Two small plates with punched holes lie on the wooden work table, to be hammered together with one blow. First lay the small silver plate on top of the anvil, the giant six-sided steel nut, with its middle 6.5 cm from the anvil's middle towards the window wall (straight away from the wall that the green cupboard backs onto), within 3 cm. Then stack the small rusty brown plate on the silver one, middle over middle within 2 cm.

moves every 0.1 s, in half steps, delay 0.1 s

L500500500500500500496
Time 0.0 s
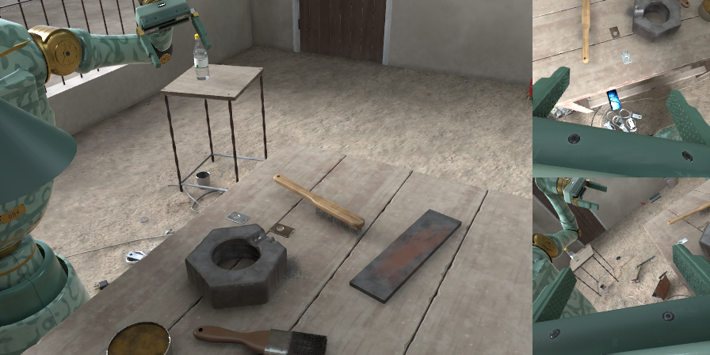C531 R393586425557514581573537442110e310629376 L454588527541574446413513452110e421603602

L503512492500498500500
L511534481500492502493
L519558468499486504500
L523578457499482506493
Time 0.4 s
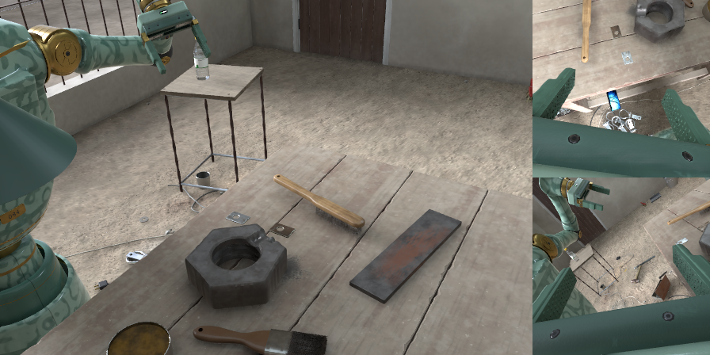C531 R393586425557514581573537442110e310629376 L455593524542574448415512448099e421604601

L525590453501482508500
L527592452501480508493
L527592452499480506500e512504490
R498498500 L526590449499480506493e523502481
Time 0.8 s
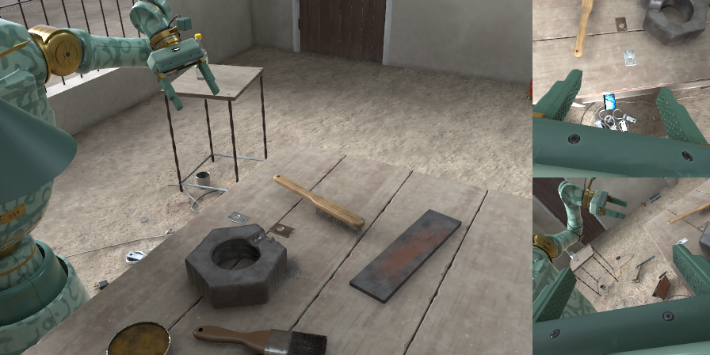C531 R393586425557514581573537442110e310629376 L461612514545577455423508437085e422606600

L528590450499478506500e531514468
L528592450499478506493e531538456
L526586451497480508500
L524574451499482506500e530536450
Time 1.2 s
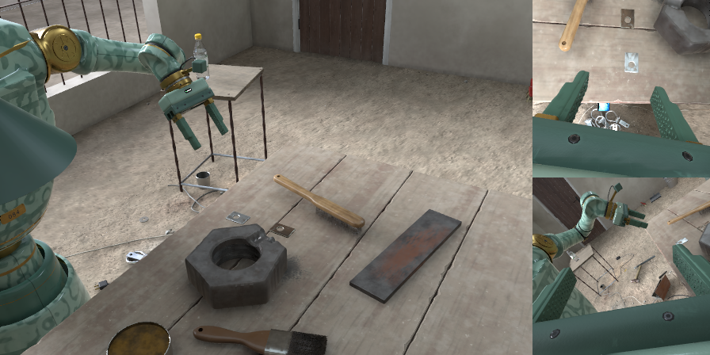C531 R393586425557514581573537442110e310629376 L467631504547579462433504426071e427610594

L524566449499482506500e543488458
L528560448499486504500e551458459
L530556446499488504500e553454453
L527546452499490504500e546466452
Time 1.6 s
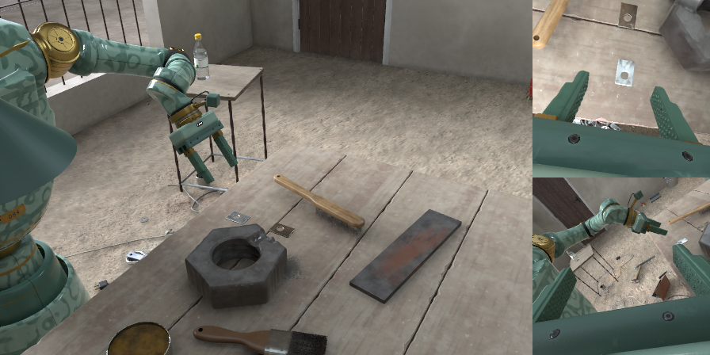C531 R393586425557514581573537442110e310629376 L472644495548581467441501419071e436610584

L522530463500492502500e530480462
L511514477e516490476
hold
L500500500
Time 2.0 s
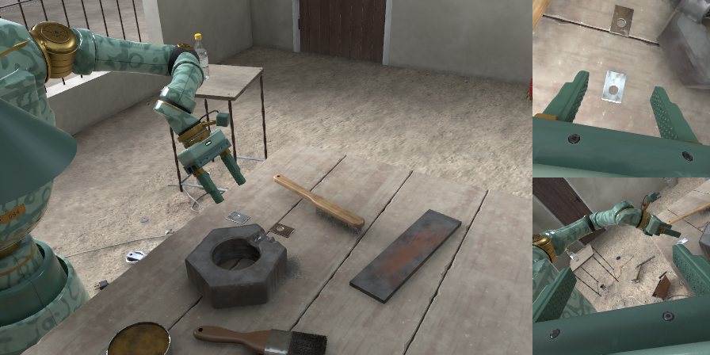C531 R393586425557514581573537442110e310629376 L476652486548582470446501416071e443605575

hold
L500498500500500500477
L502508498
L509524497498500500500e500502498
L513542496e503502496
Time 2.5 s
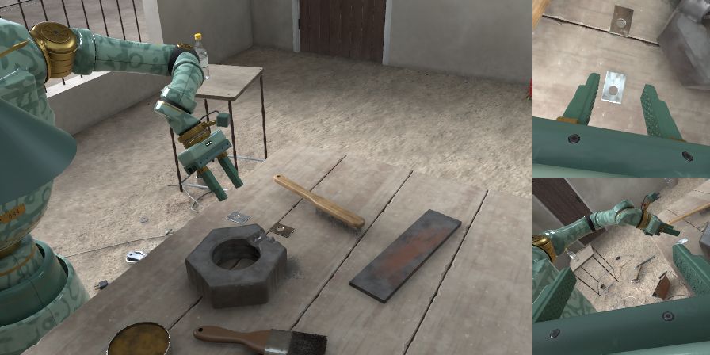C531 R393586425557514581573537442110e310629376 L476652486548582469446500416048e443606575

L517550496e503504492
L513548496e505500491
L506542499e507490491
L500532500e507484493
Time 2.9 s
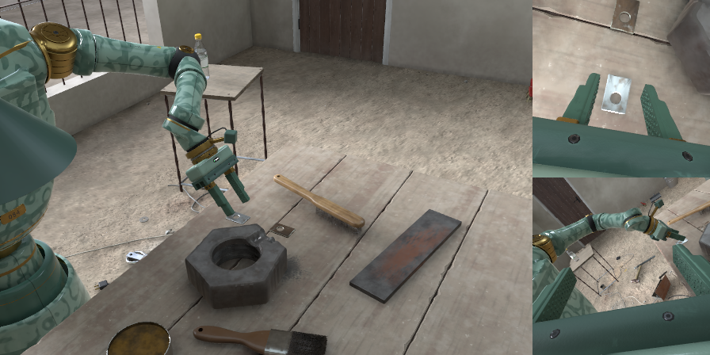C531 R393586425557514581573537442110e310629376 L480662485548582469446500416048e444606573

L498522500e507484493
L498512500e505490497
hold
hold
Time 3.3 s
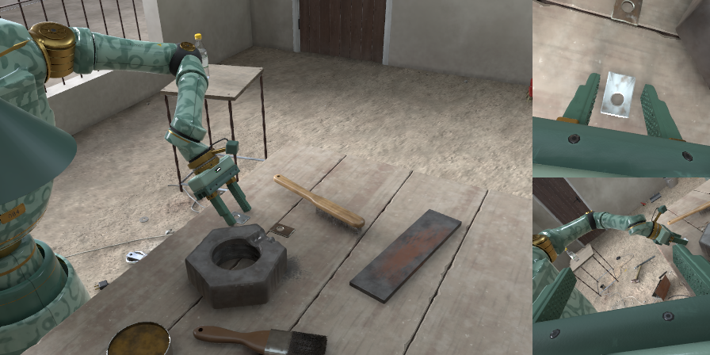C531 R393586425557514581573537442110e310629376 L480667485548582469446500416048e445603572

L500502502500502500470
hold
L500502500
hold
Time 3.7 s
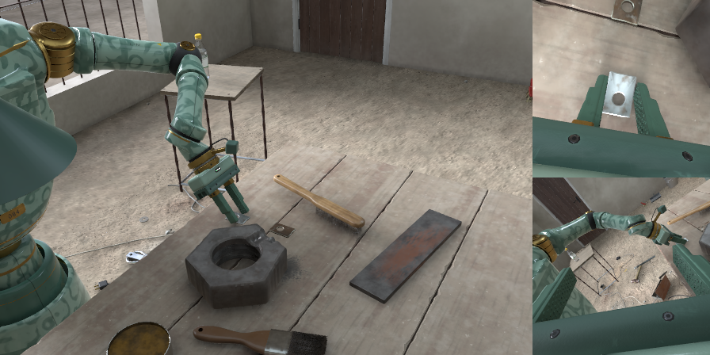C531 R393586425557514581573537442110e310629376 L480667485548581468445500416031e445603572

hold
hold
L500478500
L499450496
L496418489500502502500
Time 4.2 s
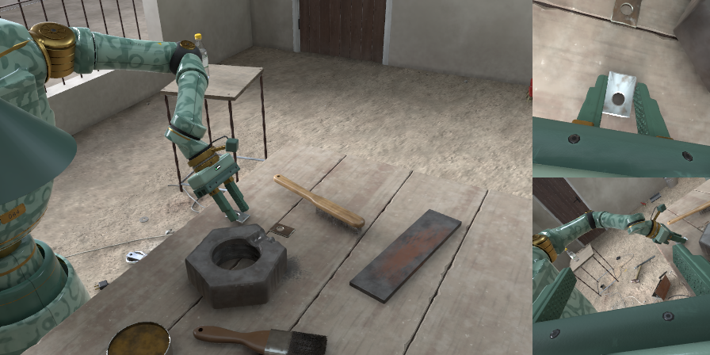C531 R393586425557514581573537442110e310629376 L480664485548581468445500416031e445603572

L491406480502504500500
L484416457502508500500
L476438430500512500500
L471468411500516500500e527490427
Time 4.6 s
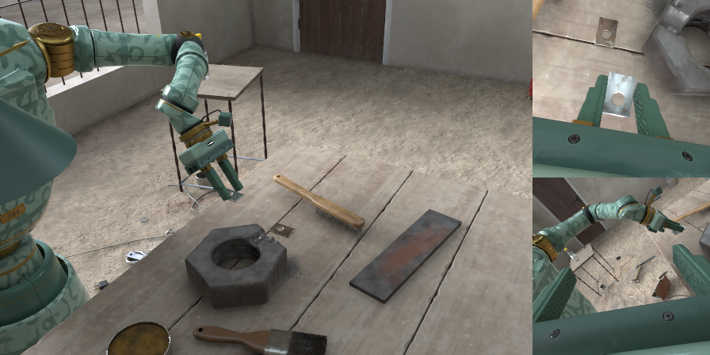C531 R393586425557514581573537442110e310629376 L477647478546582467442500419031e448597570

L466492404500516500500
L464502402500516500500
L468504406500516500500
L474502427500512500500
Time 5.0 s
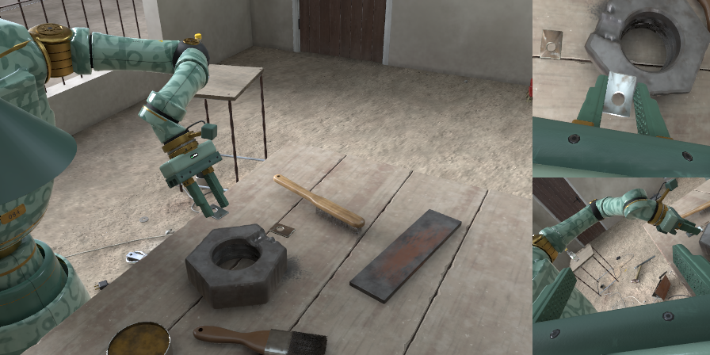C531 R393586425557514581573537442110e310629376 L471646458542582462433500426031e453596553

L483500453500508500500
L489500478
hold
hold
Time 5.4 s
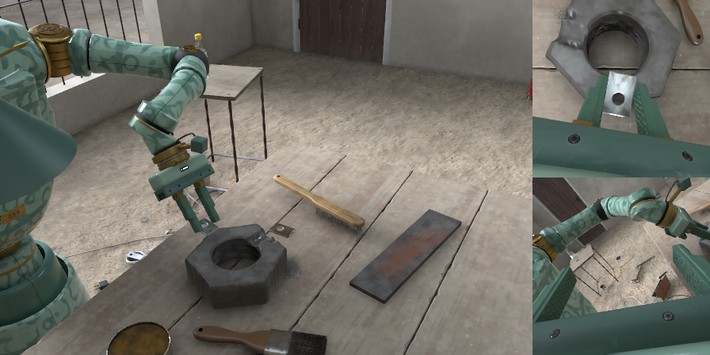C531 R393586425557514581573537442110e310629376 L468646449540582460429500429031e453597543

hold
L500498500
hold
L502506498
L505518493498500500500
L505526491
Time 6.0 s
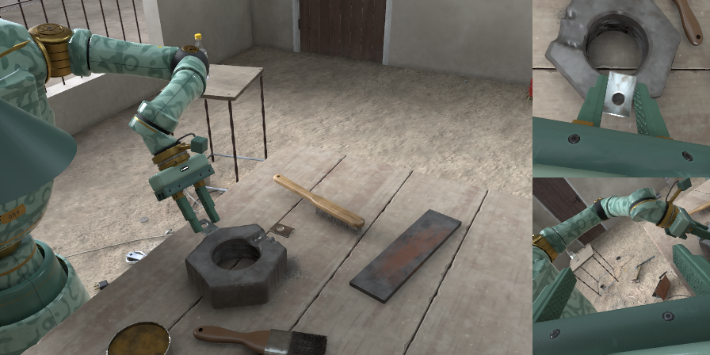C531 R393586425557514581573537442110e310629376 L468646449540582460429500429031e453598543

L505528493
L503524496
L500520500
L500512500
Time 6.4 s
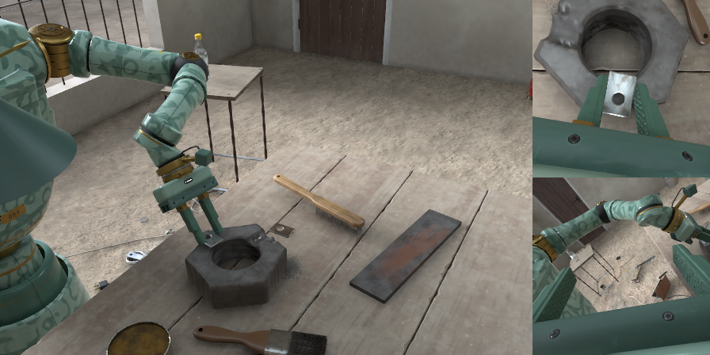C531 R393586425557514581573537442110e310629376 L469653447540582459429500429031e453601541

hold
hold
hold
L500502502500500500515
hold
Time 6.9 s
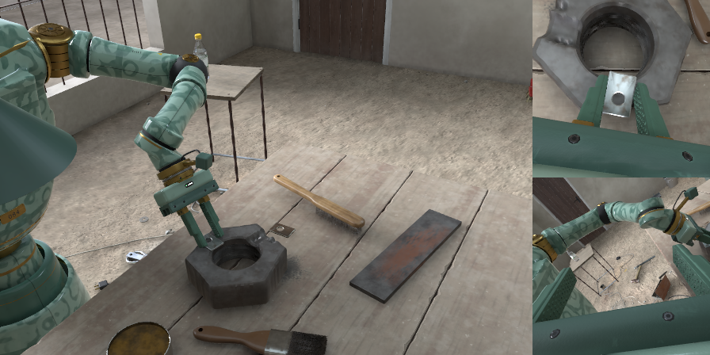C531 R393586425557514581573537442110e310629376 L469654447540582459429500429031e452602541

hold
hold
L500490502
L502470502
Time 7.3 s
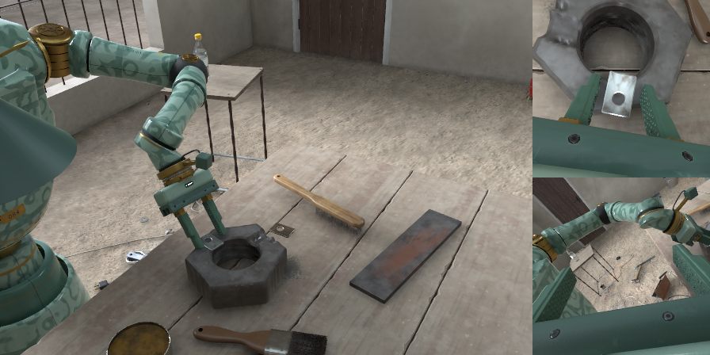C531 R393586425557514581573537442110e310629376 L469654447540582459429500429046e452602542

L516454515500498500500
L539454534500492500500
L561468552500486498503
L574484562498484498500
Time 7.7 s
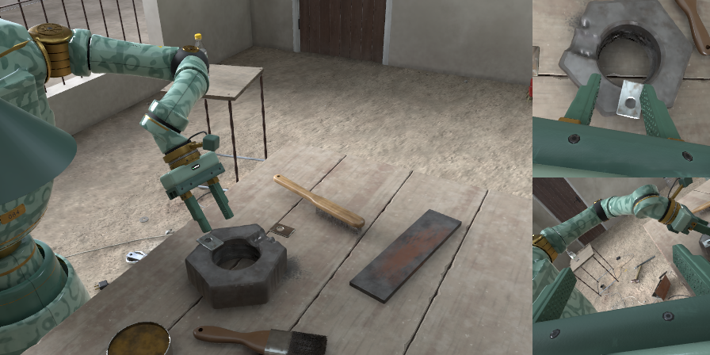C531 R393586425557514581573537442110e310629376 L475646452542582461432500427046e453598545

L575500564498484498500
L575510564498484498500e494496542
L572518559498484498500
L566530556500488498500
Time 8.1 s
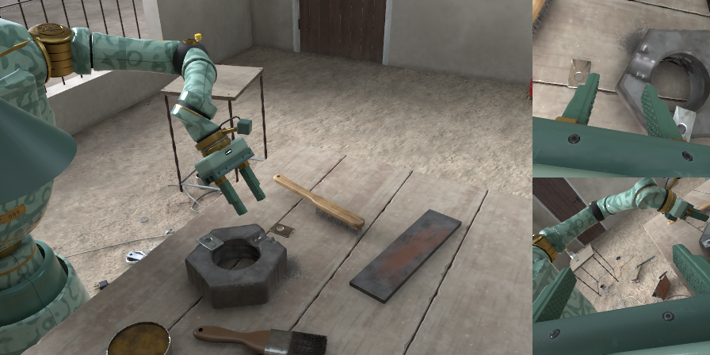C531 R393586425557514581573537442110e310629376 L491646465548581465441500419049e452597554

R500500502 L552534546500492498500
L536528532
L518516517
L507506507
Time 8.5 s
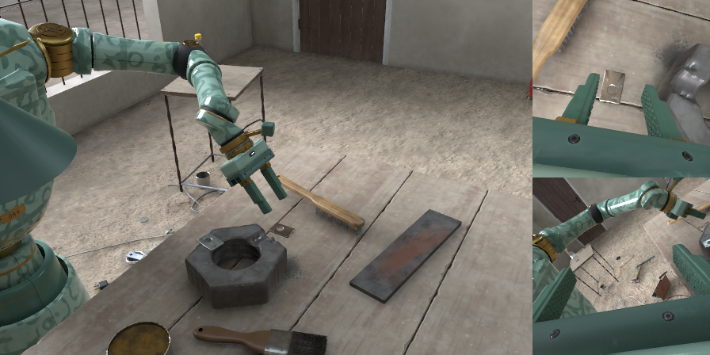C531 R393586425557514581573537442110e310629376 L501653474550580467445500416049e451599559

L502500502500498500500
hold
L500498500500500500500
hold
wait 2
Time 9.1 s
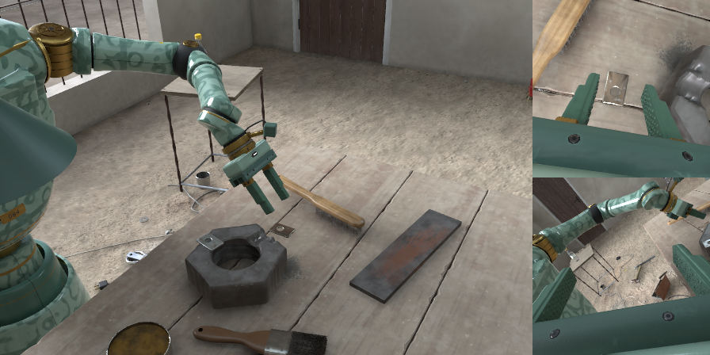C531 R393586425557514581573537442110e310629376 L501653474550580468445500416049e451599560

L502514498
L507530495
L511542494
L511546494
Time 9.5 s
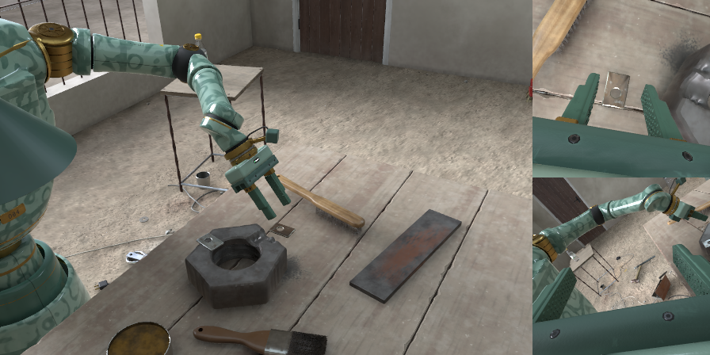C531 R393586425557514581573537442110e310629376 L503657473550580468445500416049e450601559

L507544497
L502536498
L500526500
L498518502
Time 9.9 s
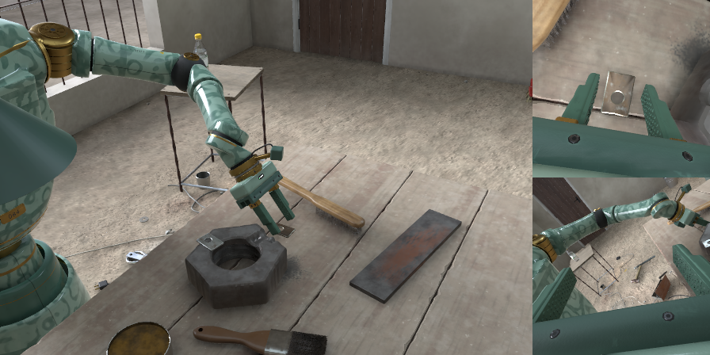C531 R393586425557514581573537442110e310629376 L504666473550580468445500416049e450606556

hold
L498502500
hold
L500502500500500500470
hold
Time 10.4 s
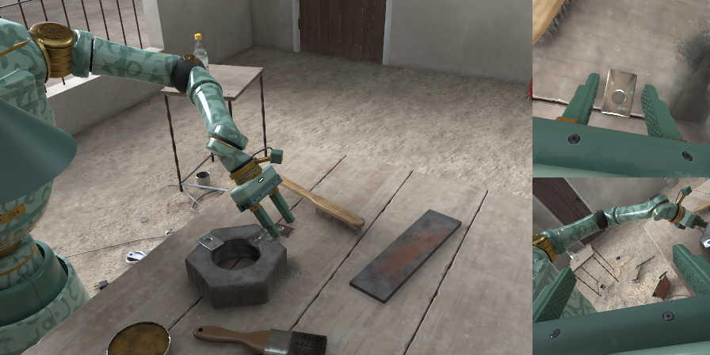C531 R393586425557514581573537442110e310629376 L504668473550580467446500416049e449607556

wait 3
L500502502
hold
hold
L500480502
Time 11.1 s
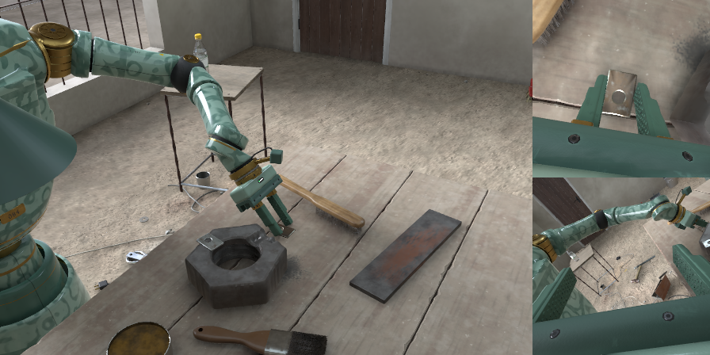C531 R393586425557514581573537442110e310629376 L504668473550580467445500416032e449607556

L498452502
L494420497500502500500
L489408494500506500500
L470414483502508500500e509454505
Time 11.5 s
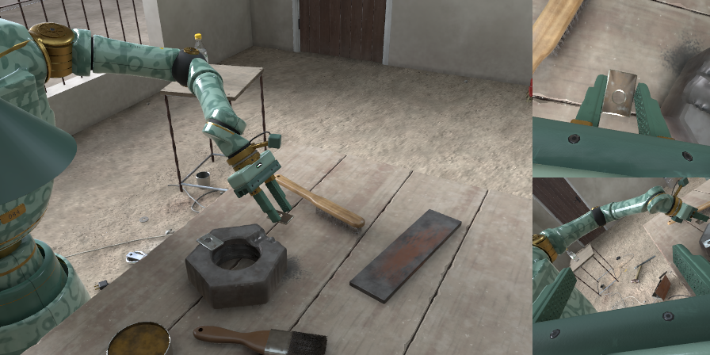C531 R393586425557514581573537442110e310629376 L503656472550580467445500417033e450603557

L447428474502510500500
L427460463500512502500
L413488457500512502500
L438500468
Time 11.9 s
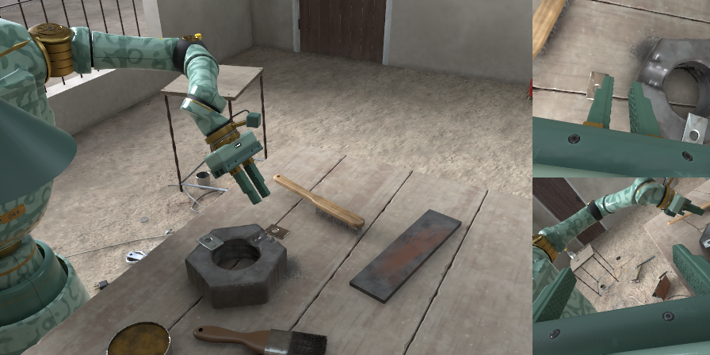C531 R393586425557514581573537442110e310629376 L494644467548580464439500420019e452596558

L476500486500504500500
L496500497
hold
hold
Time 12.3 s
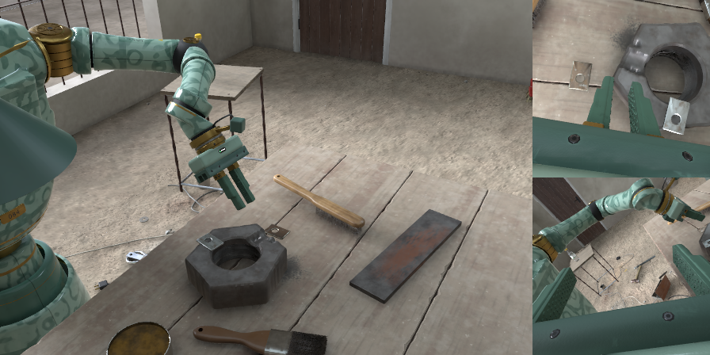C531 R393586425557514581573537442110e310629376 L486645463546580462436500423019e452596556

L518500515500498500517
L536504530500494500530
L551516540500492500500
L554530543500494500500
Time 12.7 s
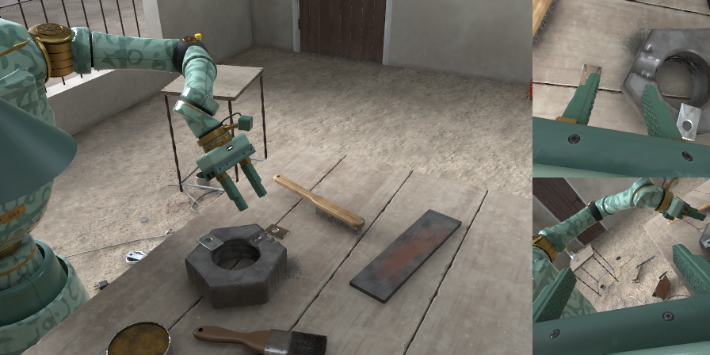C531 R393586425557514581573537442110e310629376 L491645467547580463439500421049e452596557

L540536532500496500500
L525530522
L511516510
L501504504
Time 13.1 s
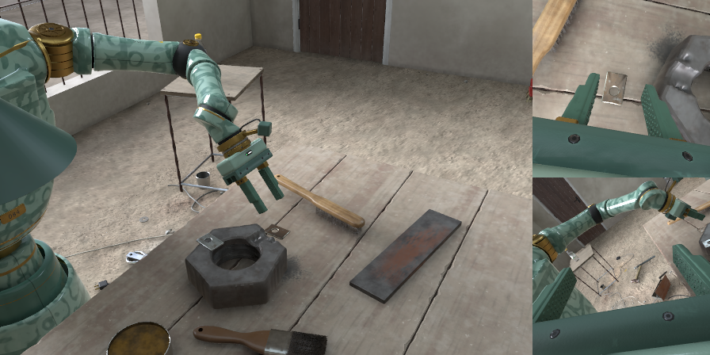C531 R393586425557514581573537442110e310629376 L499652473548581465440500420049e450599561

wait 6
L498498500
hold
hold
hold
L505514497
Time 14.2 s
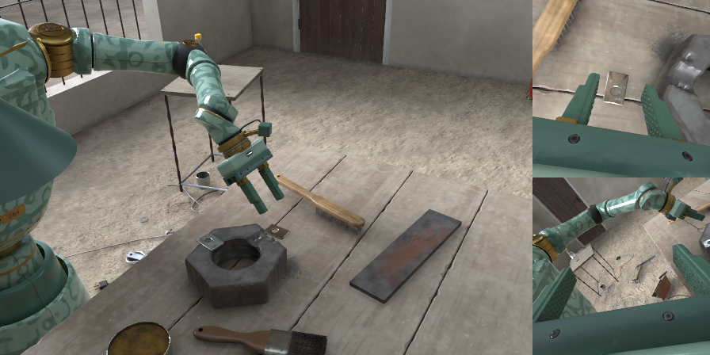C531 R393586425557514581573537442110e310629376 L498652473548580465440500420049e450599561

L509530493500498500500
L511544492
L511548494
L507546495
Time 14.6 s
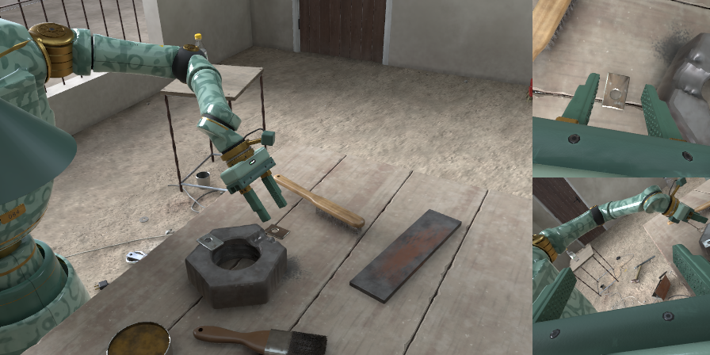C531 R393586425557514581573537442110e310629376 L500658472548581465441500419049e450602558

L502536498
L500526500
L500518502
L500510502
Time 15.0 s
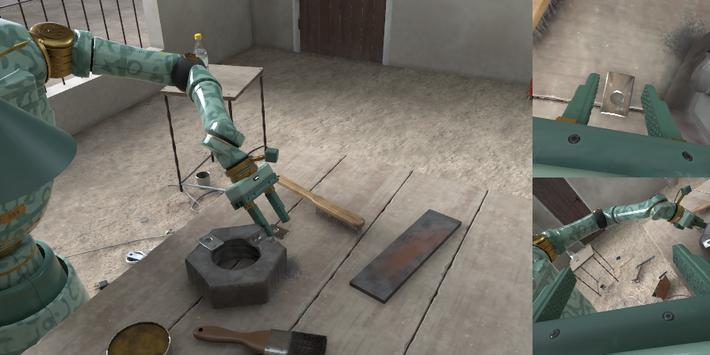C531 R393586425557514581573537442110e310629376 L501666471548580465441500419049e449606556

hold
hold
L500500500500500500470
hold
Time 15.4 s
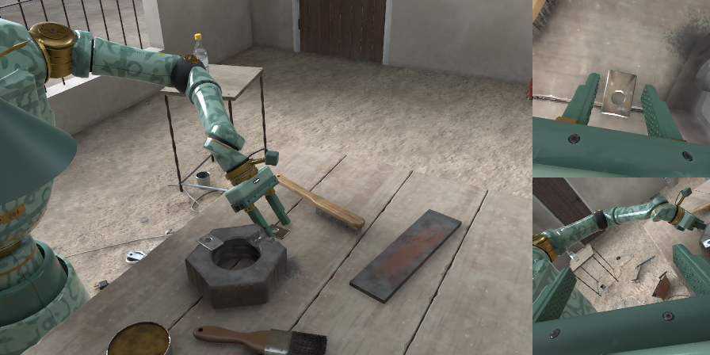C531 R393586425557514581573537442110e310629376 L501668471548580465441500419049e449607556

hold
hold
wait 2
L500472500
L498440500
